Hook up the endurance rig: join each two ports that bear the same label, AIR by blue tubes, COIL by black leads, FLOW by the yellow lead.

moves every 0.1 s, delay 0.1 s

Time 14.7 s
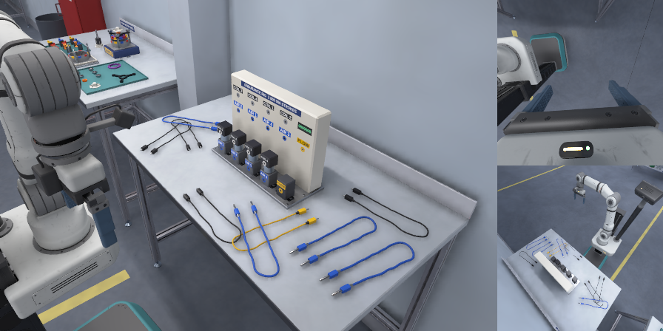C536 R439607352500600500571500429110e379559423

hold
R500502500
R500507500e500507500
R500514500e500515500
R500521500e500521500
R500526500e500522500
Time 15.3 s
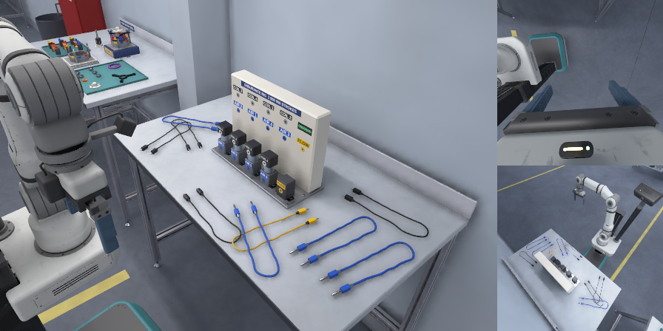C536 R439612352500600500571500429110e379564423

R500526500e500522500
R500524500e500522500
R500522500e500522500
R500521500e500522500
R500520500e500522500
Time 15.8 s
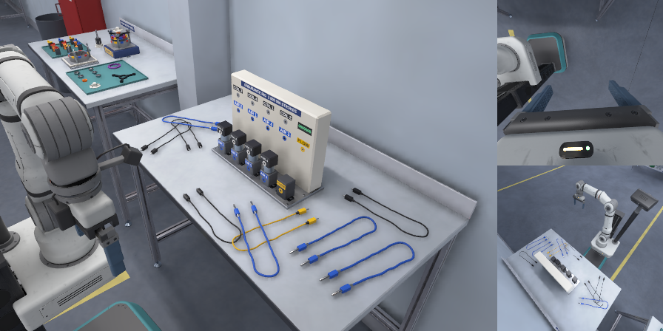C536 R439624352500600500571500429110e379574423

R500521500e500522500
R500521500e500522500
R500521500e500522500
R500521500e500522500
R500519500e500522500
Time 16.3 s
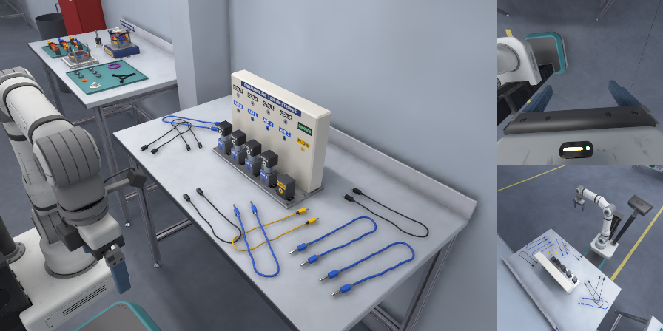C536 R439635352500600500571500429110e379585423

R500513500e500519500
Re500510500
hold
hold
hold
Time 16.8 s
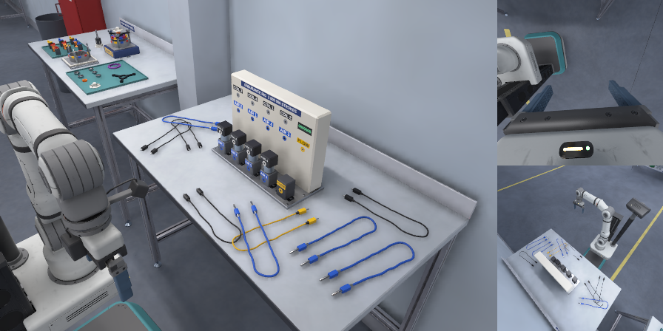C536 R439640352500600500571500429110e379592423

hold
B501500499
B505500490
B514500474
B523499452
R501501501 B531499434
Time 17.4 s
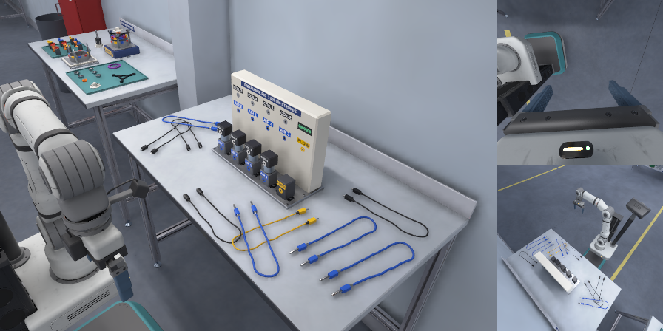C536 R439640352501600500569500428110e381592424

B535499419
R500500499 B537498411
B533499411
B527499418
B519499435
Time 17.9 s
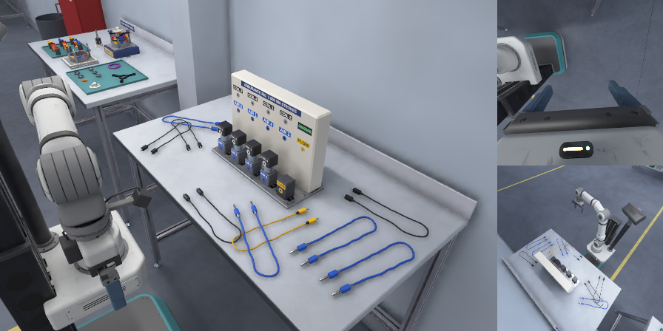C536 R438640349500600500555500417110e393592430

B508499457
R499500500
R499500500
hold
R503501501
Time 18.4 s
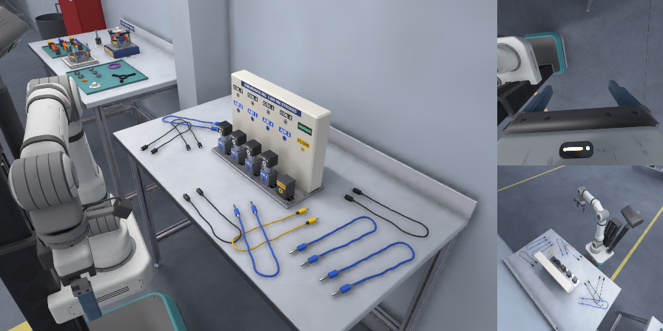C536 R432640345500600500546500411110e396592431

hold
hold
hold
hold
R506502508501497499460 B500500500
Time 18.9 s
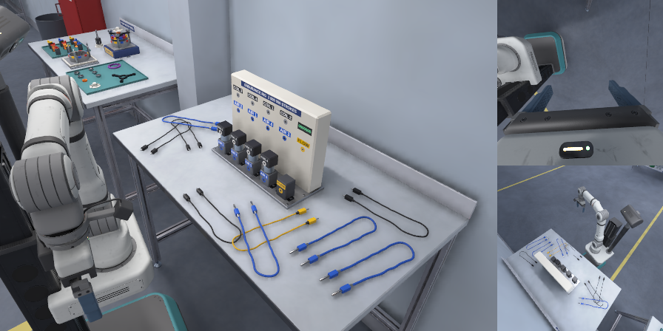C536 R432640345500600500546500411110e396592431

R512505518501494498460
R518509528502490497460
R523511535503488496460
R528515543504485495460
R531518550504483495460
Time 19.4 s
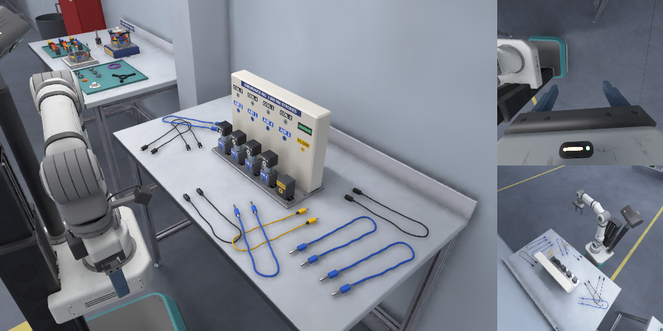C536 R441644358505600504559500419082e395591437

R532520555505481495460
R532521555505481495460
R531522555506481495500
R530522556507481495500
R530523555507481496500
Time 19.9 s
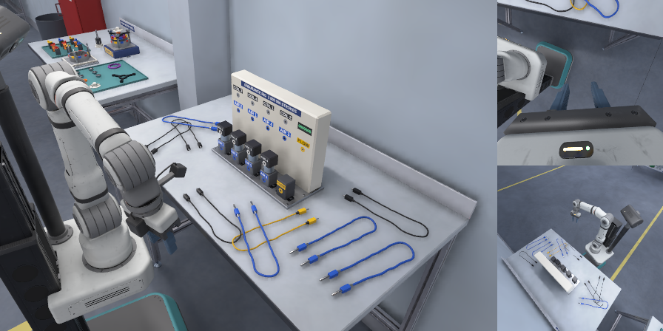C536 R457655386510598515582500443037e390591447

R529524555507481496500
R528525556507481496500
R527526556508481497500
R527526555508481498500
R527526555508481498500
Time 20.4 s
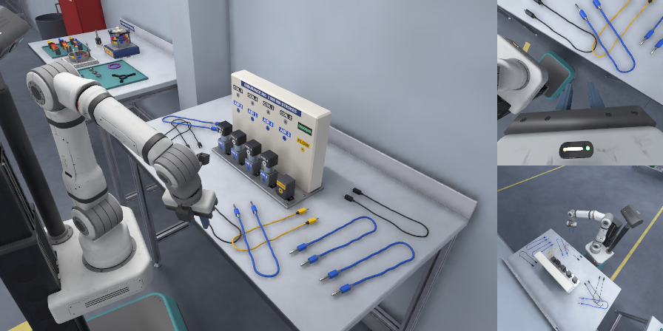C536 R471668415507595530597500475029e390591447

R525526555508480498500
R524527555508481499500
R524527553508481500500
R523526551507482500500
R519522544506485500500
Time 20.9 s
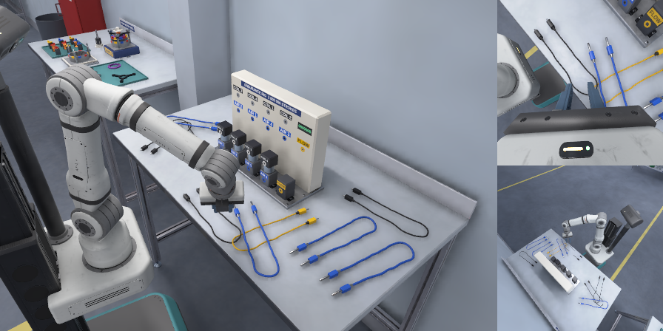C536 R485683446494590543599501512029e406592442

R515518536505488500500
R512515528505490500500
R511513523504492501500
R507509515502495500500
R502504507
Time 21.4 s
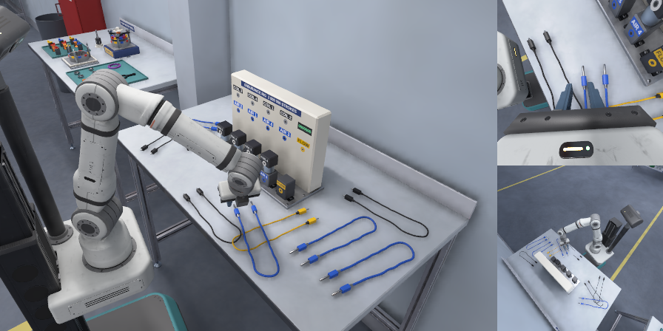C536 R491691460485587548596501528029e417595443

R499501502
hold
hold
hold
R501510501500501501500
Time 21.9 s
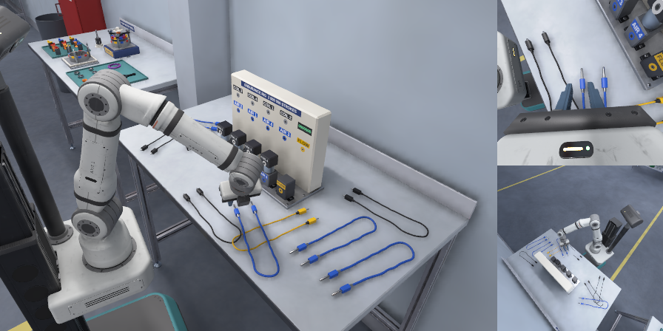C536 R491691461486587548596500529029e418595443

R502520502500502501500
R503524503
R502520503500502499500
R500517502
R500513502
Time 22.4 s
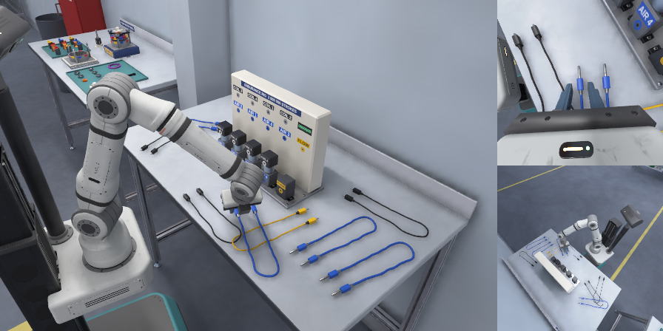C536 R491701462487587548597500526029e423596443

R500511502
R499510502
R499507501
hold
hold
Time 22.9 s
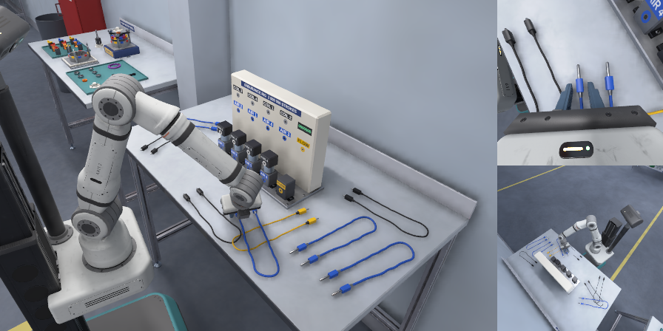C536 R491705463487587548597500526029e426597443

R500501500500500501471
hold
hold
R498501500500500500500
hold
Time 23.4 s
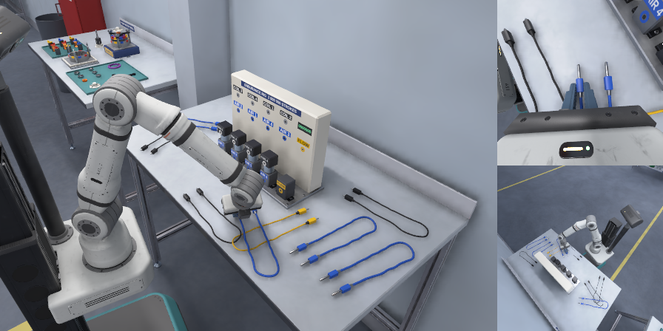C536 R492705463487586549597500526013e426597443

hold
R499501500
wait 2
R499490500500501500500
R499478501500502500500
R498465508500506500500
R496459516500509501500
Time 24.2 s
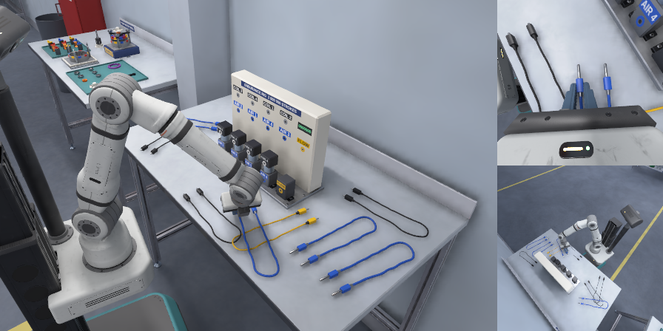C536 R491701463488586549597500524013e423596443

R492460528500512501500
R489464537501515500500
R487467542501516500500
R485467543501517500500
R484467543501517500500
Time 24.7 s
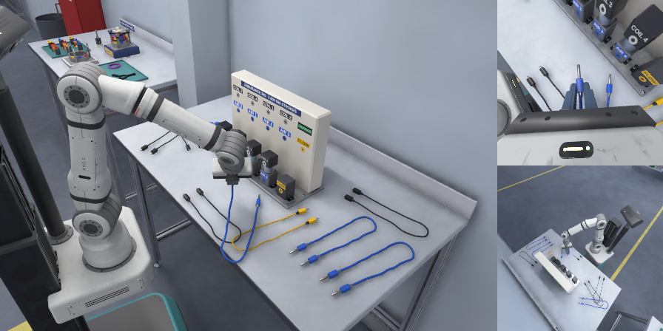C536 R486680480500586550600500499013e399591447

R482468543501517500500
R481469543501517500500
R480470543501518500500
R478471543501518500500
R476473542501518500500
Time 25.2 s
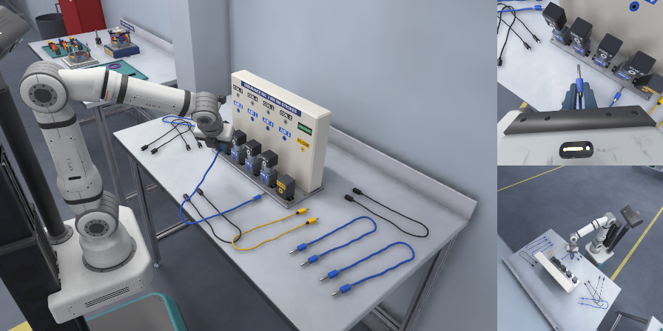C536 R476664503517586548595500467013e380591443

R473475541501518500500
R471478540501517499500
R470482537501516499500
R471489532502515500500
R477504526502513501500
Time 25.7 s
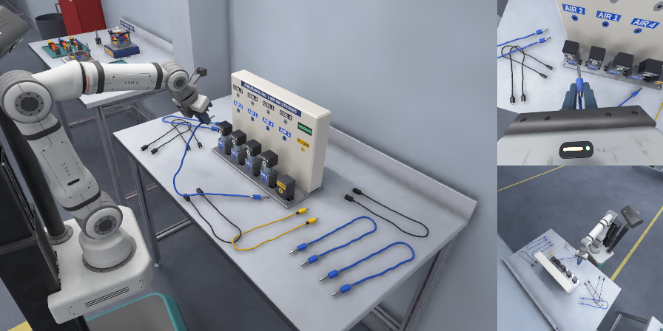C536 R462653524532585542580499441013e377592433

R485521520501511501500
R495539516500510501500
R502551512500508500500
R507556508500507500500
R508556506500506500500
